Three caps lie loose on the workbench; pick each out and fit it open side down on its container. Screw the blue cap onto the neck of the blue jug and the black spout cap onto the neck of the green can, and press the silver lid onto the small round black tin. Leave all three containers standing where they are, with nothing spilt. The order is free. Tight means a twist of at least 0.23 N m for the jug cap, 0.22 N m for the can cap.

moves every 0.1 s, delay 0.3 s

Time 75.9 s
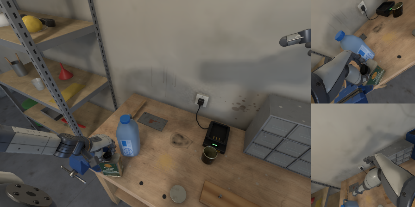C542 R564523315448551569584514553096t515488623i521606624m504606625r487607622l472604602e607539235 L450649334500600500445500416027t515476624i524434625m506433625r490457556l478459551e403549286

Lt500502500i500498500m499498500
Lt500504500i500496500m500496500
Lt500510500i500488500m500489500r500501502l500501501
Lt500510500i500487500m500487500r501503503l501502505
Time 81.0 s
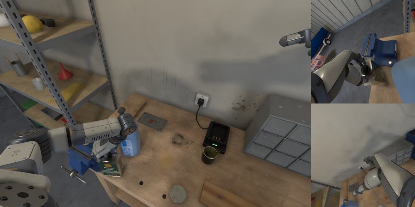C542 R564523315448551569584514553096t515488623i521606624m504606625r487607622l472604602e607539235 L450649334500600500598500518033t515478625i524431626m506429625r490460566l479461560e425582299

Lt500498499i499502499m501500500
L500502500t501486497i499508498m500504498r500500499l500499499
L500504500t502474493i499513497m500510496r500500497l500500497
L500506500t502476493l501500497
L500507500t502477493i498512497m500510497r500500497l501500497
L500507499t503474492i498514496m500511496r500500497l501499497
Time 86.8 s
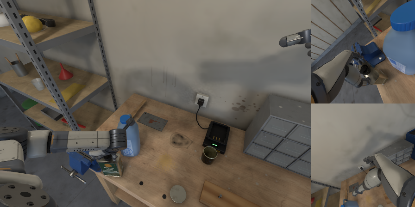C542 R564523315448551569584514553096t515488623i521606624m504606625r487607622l472604602e607539235 L450649334500600500596500471053t515487624i524419625m506420625r490460566l478461560e420577298

L500500500500487500500
hold
L500500500500500500500
hold
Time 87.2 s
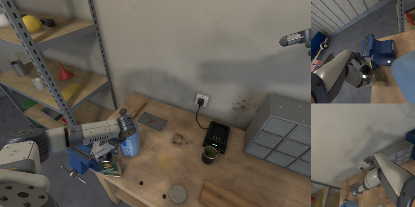C542 R564523315448551569584514553096t515488623i521606624m504606625r487607622l472604602e607539235 L450649334500600500599500517053t515487624i524419625m506420625r490460566l478461560e424582299

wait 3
Lt500495500i499505500m500505500
L500501500
Lt500495500i500505500m500505500
Lt500496500i500505500m500505500
Lt500496500i500505500m500505500
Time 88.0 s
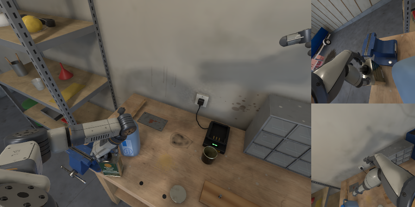C542 R564523315448551569584514553096t515488623i521606624m504606625r487607622l472604602e607539235 L450649334500600500598500518046t515484624i524423625m506423625r490460566l478461560e425582299

Lt500496500i500505500m500505500
Lt500496500i500505500m500505500
Lt500496500i500505500m500505500
Lt500496500i500505500m500506500
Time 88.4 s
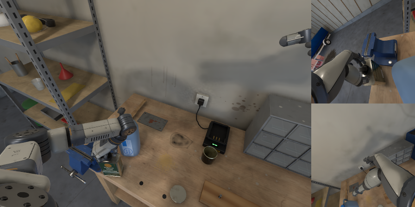C542 R564523315448551569584514553096t515488623i521606624m504606625r487607622l472604602e607539235 L450649334500600500598500518037t515480624i524428625m506428625r490460566l478461560e425582299

Lt499499500i500499500m500500499
Lt500489498i499505499m500506498r500500499l500499499
Lt502477493i498511497m500511495r500500497l501500497
Lt503469489i498517495m499517493l501500497
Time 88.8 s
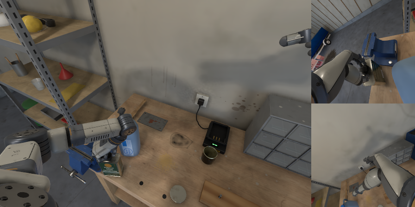C542 R564523315448551569584514553096t515488623i521606624m504606625r487607622l472604602e607539235 L450649334500600500598500518030t515477625i524432626m506433626r490460566l478461560e425582299

Lr500500497l501499497
Lt503470489i498518494m499517493r500500497l501499497
Lr500500497
Lr500500497l500500498
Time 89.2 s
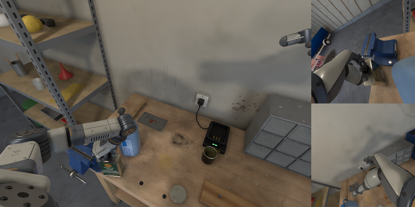C542 R564523315448551569584514553096t515488623i521606624m504606625r487607622l472604602e607539235 L450650334500600500598500518027t515474624i524432625m505433625r490460563l479461557e425582299

hold
Lr500499497l500500498
hold
L500501500
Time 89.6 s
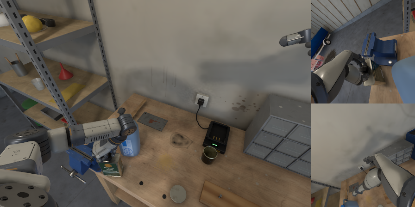C542 R564523315448551569584514553096t515488623i521606624m504606625r487607622l472604602e607539235 L450650334500600500598500518026t515474624i524433625m505433625r490460560l479460554e425582299

L500502500r500499498l500499498
L500504500
L500506500
L500507500t503469489i498516495r499499499l500499499
hold
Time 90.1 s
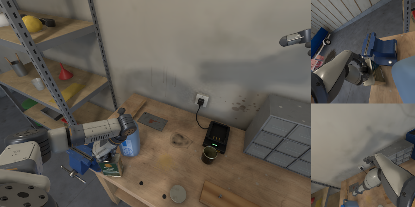C542 R564523315448551569584514553096t515488623i521606624m504606625r487607622l472604602e607539235 L450650334500600500598500518026t515474624i524433625m505433625r490459557l479459552e425582299

L500506500499504500500
L500506500499512500500
L500506500500521499500
L500506500500528499500
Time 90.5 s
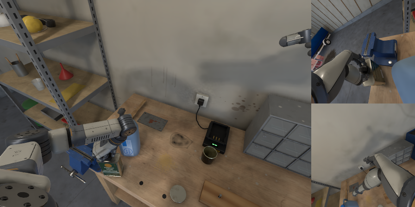C542 R564523315448551569584514553096t515488623i521606624m504606625r487607622l472604602e607539236 L449650334500600500598500517026t515475624i524433625m505434624r490458556l478458551e425582300

L500506500499532500500
L500506500499534500500e485485495
L500506500499535499500
L500506500499534499500m501515495r500499500
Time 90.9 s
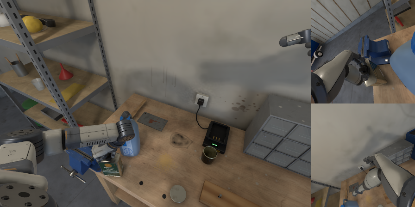C542 R564523315448551569584514553096t515488623i521606624m504606625r487607622l472604602e607539236 L449650335500600501599500484026t516475624i524433625m505434624r490458556l478458550e420578298

L500506499499534499500
L500506499499534500500
L500506499499534500500
L500505499499535499500
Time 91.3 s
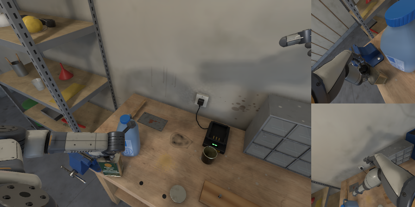C542 R564523315448551569584514553096t515488623i521606624m504606625r487607622l472604602e607539236 L449650335500600500579500438026t516475624i524433625m506434625r490457556l478458550e413570295

L500505499499534499500
L500505499499534499500
L500505499499534500500
L500505498499534500500
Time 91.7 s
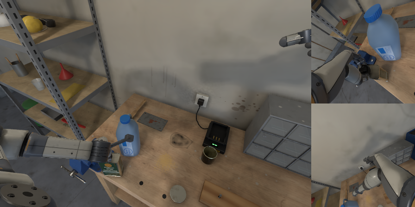C542 R564523315448551569584514553096t515488623i521606624m504606625r487607622l472604602e607539236 L449650335500600500539500408026t516475624i525434625m506434625r490457556l478458550e407561291

L500505498499534499500
L500505498499534499500
L500505498499530500500
L500504498499525500500
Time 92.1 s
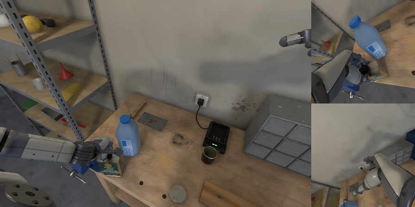C542 R564523315448551569584514553096t515488623i521606624m504606625r487607622l472604602e607539236 L450651335499600501489501401026t516475624i525434625m506434625r490457556l478458550e404553288

L500504498499517499500
hold
L500504498499502500500
hold
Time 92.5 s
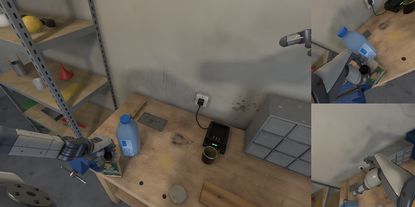C542 R564523315448551569584514553096t515488623i521606624m504606625r487607622l472604602e607539235 L450651335500600501449501414026t516475624i525433625m506434625r490457556l478458550e404551287

hold
hold
hold
hold
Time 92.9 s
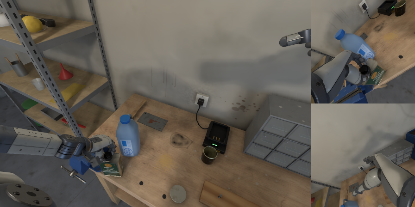C542 R564523315448551569584514553096t515488623i521606624m504606625r487607622l472604602e607539235 L450651335500600501448501415026t516475624i525433625m506434625r490457556l478458550e404551287

L500502498499499500500
L500501498499498500500t502476492i497512496m500511496
L500500498499498500500t500492498i499504499m500504499
L500500499500498500500t500501500i500499500m500499500
L500499499t500503500i501497500m500497500
Lt500504500i500495500m500495500
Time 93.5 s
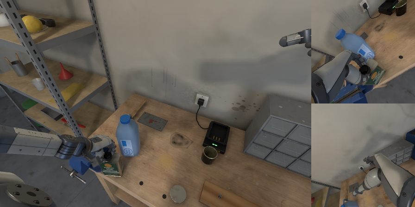C542 R564523315448551569584514553096t515488623i521606624m504606625r487607622l472604602e607539235 L450650334500600500450500414028t516476624i524433625m506433625r490457556l478458550e404550287

L500499500t500512500i500486500m500486500r500502504l500502504
L500498500500498500500t500510500i499489500m500485499r500501503l500501503
L500499500500489500500i499493500m500491500r500502507l501502506
L500500500500479500500t500501500m500499500r500500504l501501503
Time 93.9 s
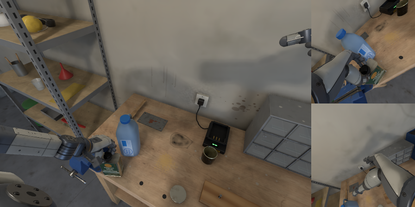C542 R564523315448551569584514553096t515488623i521606624m504606625r487607622l472604602e607539235 L450650334500600500450500413040t516481624i525426625m506426625r490457557l478459551e404550287

L500500500500467501500r500500504
L500500501500459501500m500502500r500500502l500500502
L501501500500455500500r500500502
L500501500500455501500r500500502
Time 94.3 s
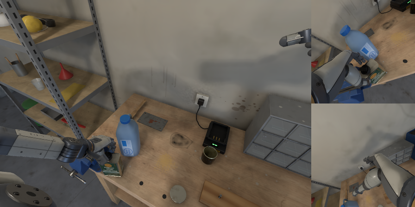C542 R564523315448551569584514553096t515488623i521606624m504606625r487607622l472604602e607539235 L450650334500600500487500401054t515487624i524419625m506418625r490459563l479461556e404552287

L499500500500455501500l501500502
L499500501500455501500r500501501e517528514
L499500501500456501500r500501501
L500500501500454501500
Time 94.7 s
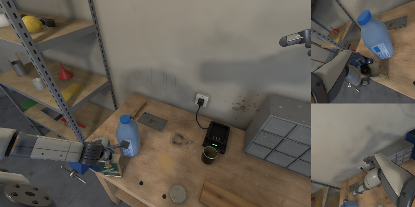C542 R564523315448551569584514553096t515488623i521606624m504606625r487607622l472604602e607539235 L450650334501600500552500415053t515487624i524419625m506419625r490459565l479461559e408563291

L499501500499455501500
L500500500500456501500
L500500500500463501500
L500500500500474501500
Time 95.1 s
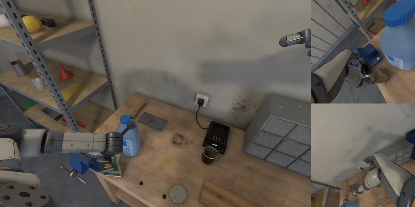C542 R564523315448551569584514553096t515488623i521606624m504606625r487607622l472604602e607539235 L450650334501600500591499459053t515487624i524419625m506419625r490460566l479461560e417574297

L499500500500486501500
L499500500500495500500
hold
hold
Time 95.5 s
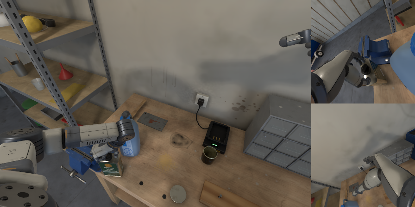C542 R564523315448551569584514553096t515488623i521606624m504606625r487607622l472604602e607539235 L450650334500600500600500500053t515487624i524419625m506419625r490460566l479461560e423580299

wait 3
Lt500495500i500505500m500505500
L500501500
Li500505500m500505500
Lt499496500i500504500m500505500
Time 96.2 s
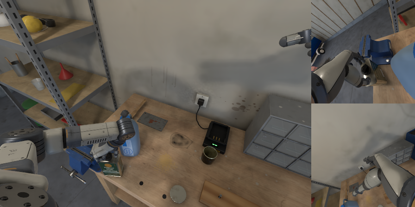C542 R564523315448551569584514553096t515488623i521606624m504606625r487607622l472604602e607539235 L450650334500600500600500501051t515486624i524420625m506420625r490460566l479461560e423580299

Lt499496500i500504500m500505500
Lt500496500i500504500m500505500
Lt500496500i500504500m500505500
Lt500496500i500504500m500505500
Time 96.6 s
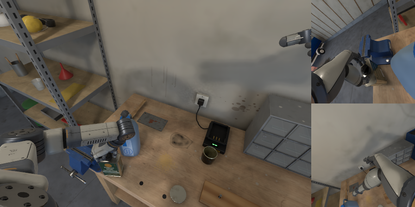C542 R564523315448551569584514553096t515488623i521606624m504606625r487607622l472604602e607539235 L450650334500600500600500501039t515481624i524426625m506427625r490460566l479461560e423580299

L500501500t500496500i500504500m500505500
L500503500t500501500i500504500m500502500
L500505500t500501500i500502500m500499500
L500506500t501487497i499504499m500505498r500500499l500500499
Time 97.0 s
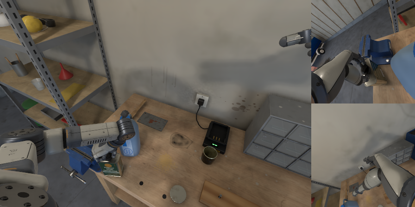C542 R564523315448551569584514553096t515488623i521606624m504606625r487607622l472604602e607539235 L450650334500600500600500501031t515477625i524431625m506432626r490460566l479461560e423580299

Lt502476493i499509497m499511495r500500497l500500497
L501503499500502500500t503474493i499511497m499512496
L500503499500509500500t503473492i498512497m500513495r500500497l501500497
L500503500499518500500t503471490i498514496m500515494r500500497l501499498
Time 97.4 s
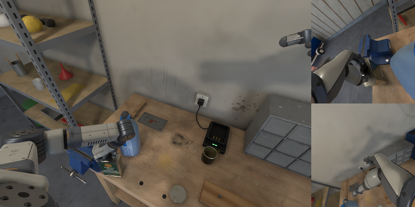C542 R564523315448551569584514553096t515488623i521606624m504606625r487607622l472604602e607539235 L449651334500600500600500501028t515476624i524432625m506433625r490460565l479461558e423581299

L500503500499528500500t501470489i498515495l501499498
L500503500499535500500r500500497l500500498
L500503499499538500500l500500498
L500503499500540500500r500499497l500500498
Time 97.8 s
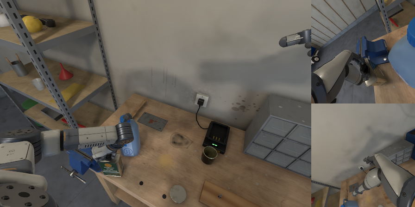C542 R564523315448551569584514553096t515488623i521606624m504606625r487607622l472604602e607539235 L450651334500600500595500470026t517474624i524432625m506434625r490460561l479460555e420578298

L500503499500539500500
L500503499499538500500t499471490r500499498l500499498
L500502498499530500500
L500503498499522500500
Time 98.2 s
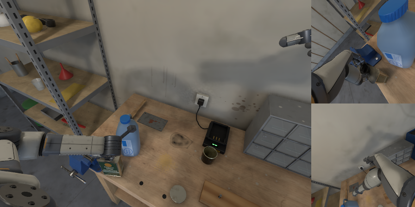C542 R564523315448551569584514553096t515488623i521606624m504606625r487607622l472604602e607539235 L450651334500600501569501427026t517474624i524432625m506434625r490459558l479460553e412570294

L500503498499517500500r499499499l500499499
L500504498499515500500
L500504498499514500500
L500505498499513500500t498471489i498515496r500499499
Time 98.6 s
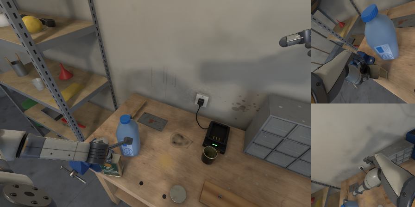C542 R564523315448551569584514553096t515488623i521606624m504606625r487607622l472604602e607539235 L450651334500600500537500407026t517474624i524432625m506434625r490458557l478459551e408563291

L500505498500512500500
L500505497499511500500
L500505497499508500500
hold
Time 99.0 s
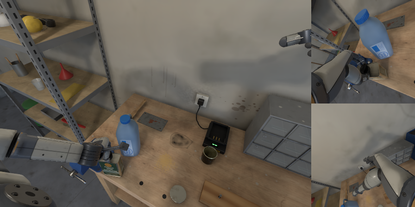C542 R564523315448551569584514553096t515488623i521606624m504606625r487607622l472604602e607539235 L450651335500600501521501402026t517474624i524432625m506434625r490458556l478458551e406560290

Lt497471490
hold
hold
L499502498499500501500
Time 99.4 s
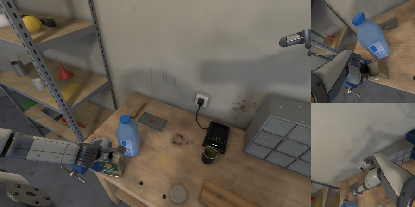C542 R564523315448551569584514553096t515488623i521606624m504606625r487607622l472604602e607539235 L450651335500600501515501401026t516474624i524432625m506434625r490457556l478458551e406559289

L499500498498499501500t499477493i499511497m500511496
L499498499499498500500t500492498i500503499m500504499
L500497500500498500500t502501500i500498500m500499500
L500496500500499500500t502503500i499496500m500497500
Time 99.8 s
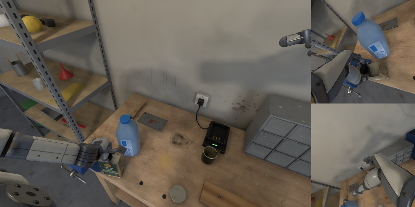C542 R564523315448551569584514553096t515488623i521606624m504606625r487607622l472604602e607539235 L450651334500600500516500401026t513475624i524433625m506434625r490457556l478458551e406559289

Lt502504500i499494500m500496500
L500497500t501513500i500486501m500487500r500500503l500502504
L500498500500498500500t501513500i500490501m500489500r500501504l500501503
L500500500500491500500t500508500r500502507l501502506
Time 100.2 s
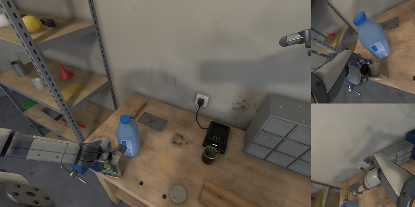C542 R564523315448551569584514553096t515488623i521606624m504606625r487607622l472604602e607539235 L450650334500600500518500402034t514478624i523429625m506430625r490457556l478458551e406558289

L501500500500482500500t500501500r500501504
L501500501500471500500t500498500r500500504l500500503
L500501501500464501500r500500502l500500502e514523512
L500501500500461501500r500500502
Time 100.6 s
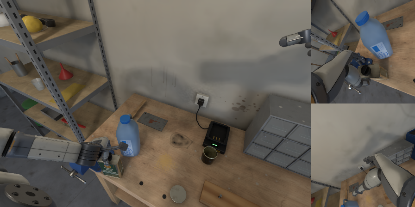C542 R564523315448551569584514553096t515488623i521606624m504606625r487607622l472604602e607539235 L450650334500600500537500407055t515489624i523419626m506419625r490459562l479461557e407560290

L500500500500460501500r500500502
L500500500500461501500l501500501
L500500500500461500500r500501501
L499500500500461500500r500501501
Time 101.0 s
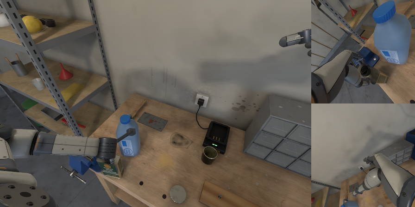C542 R564523315448551569584514553096t515488623i521606624m504606625r487607622l472604602e607539235 L450650334500600500578500438053t515488624i523419626m506419625r490459565l478461558e413571295

L499500500500462501500
L500500500500469501500e515510508
L501500501500477500500
L500500501500487500500
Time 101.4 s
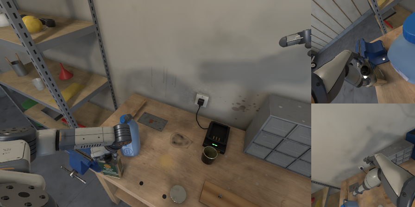C542 R564523315448551569584514553096t515488623i521606624m504606625r487607622l472604602e607539235 L450650334500600500600500498053t515488624i523419626m506419625r490460566l479461559e421579298

hold
hold
hold
hold
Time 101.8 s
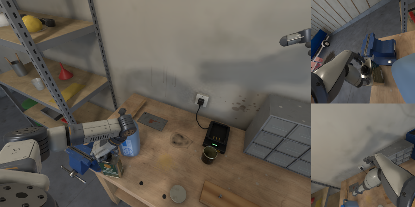C542 R564523315448551569584514553096t515488623i521606624m504606625r487607622l472604602e607539235 L450650334500600500599500514053t515488624i523419626m506419625r490460566l479461559e424580300

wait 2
L500501499
L500502498t500495500i500505500m500505500
L500501498
Lt500495500i500505500m500505500
Lt500496500i500506500m500505500
Lt500496500i500506500m500505500
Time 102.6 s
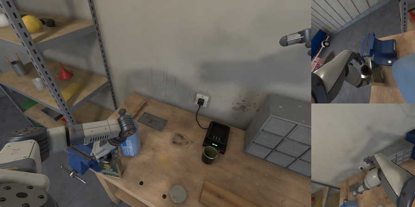C542 R564523315448551569584514553096t515488623i521606624m504606625r487607622l472604602e607539235 L450650333500600500599500514049t515486624i523422626m506422625r490460566l479461559e424581300

Lt500496500i500506500m500505500
Lt500496500i500506500m500505500
Lt500496500i500506500m500505500
Lt500496500i500502499m500505500
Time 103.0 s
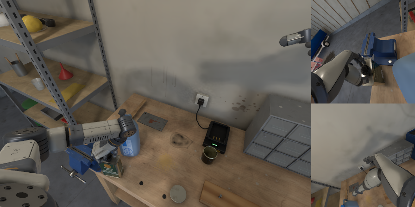C542 R564523315448551569584514553096t515488623i521606624m504606625r487607622l472604602e607539235 L450650333500600500599500514037t515480624i523429626m506428625r490460566l479461559e424580300

Lt500499500i500503499m501500500
Lt501487497i499508498m500505498r500500498l500500499
Lt502475492i498514496m500511495r500500497l500500497
Lt503468488i498518494m499515493
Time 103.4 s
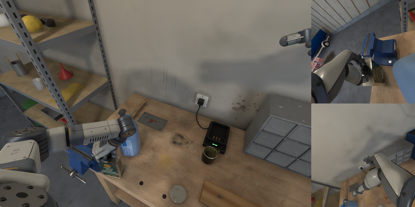C542 R564523315448551569584514553096t515488623i521606624m504606625r487607622l472604602e607539235 L450650333500600500599500514031t515478625i524432626m506432626r490460566l479461559e424580300

Lt503469489r500500497l501500497
Lt503469489i498519494m499515494r500500497
Ll501499498
L500500500r500500497l500499498
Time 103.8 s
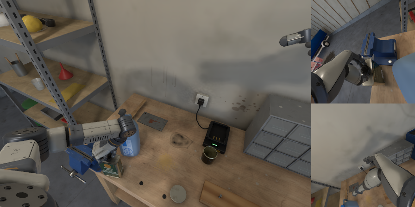C542 R564523315448551569584514553096t515488623i521606624m504606625r487607622l472604602e607539235 L450650333500600500599500514027t516475624i524433625m506433625r490460563l479461556e424580300

L500502500
L501504499r500499497l500500498
L501506499
L501507499r500499498l500499498
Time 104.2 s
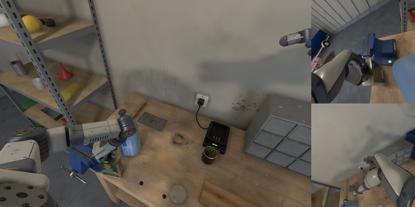C542 R564523315448551569584514553096t515488623i521606624m504606625r487607622l472604602e607539235 L450650333500600500599500514026t515475624i525434625m505433624r490460560l479460554e424581300

L502508499
L502510499
L502509499499504499500i496518494r499499499
L502509498499508499500
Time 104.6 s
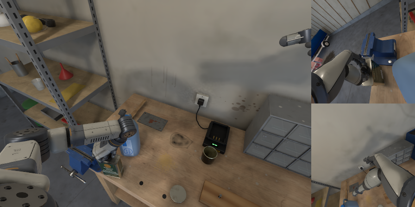C542 R564523315448551569584514553096t515488623i521606624m504606625r487607622l472604602e607539236 L450651334499600501599501514026t515475624i525434625m505433624r490459557l479459552e424581300

L501509498499511499500
L501509498499512499500r500498499
L502509499499511499500
L502509499499510500500
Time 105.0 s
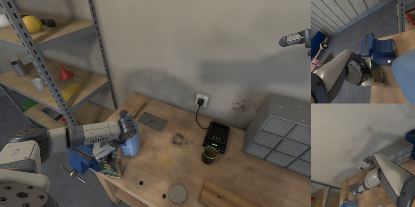C542 R564523315448551569584514553096t515488623i521606624m504606625r487607622l472604602e607539236 L450651334499600501600501507026t516475624i524434625m505433624r490458556l478459551e423580300

hold
hold
L502509499498505499500
L501509499498509499500
